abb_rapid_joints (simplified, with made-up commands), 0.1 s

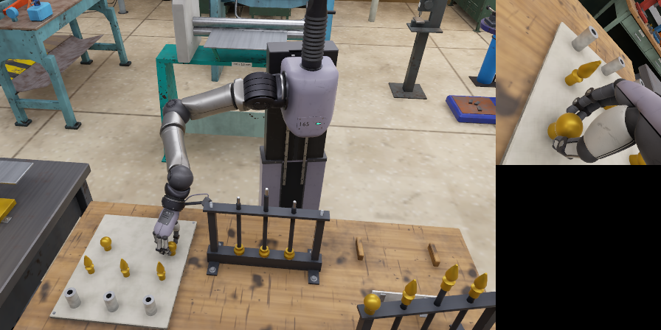R joints 143 110 27 110 42 59 -129, 419 -441 32, 0 0 -100, 85 -52 0, 28, tips 13 17 105, 20 57 106, 6 58 106, -8 34 55. Torso joints 829. Base. Camera 1177 -276 906, -79 6 -61, 7 100 0
MoveAbsJ [143.0,110.5,26.6,110.4,42.3,58.5,-128.9], v10, fine, tool0;
g_MoveTo 27.6;
Set_thumb [12.8,17.3,104.6];
Set_index [19.7,57.3,106.0];
Set_middle [5.6,57.6,105.8];
Set_ring [-8.2,33.9,55.2];
Set_torso [828.9];
Set_base [0.0,0.0,0.0];

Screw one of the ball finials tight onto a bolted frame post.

g_MoveTo 11.6;
Set_thumb [12.8,18.3,104.6];
Set_index [19.7,54.3,105.0];
Set_middle [5.6,56.6,104.8];
Set_ring [-8.2,34.0,55.0];
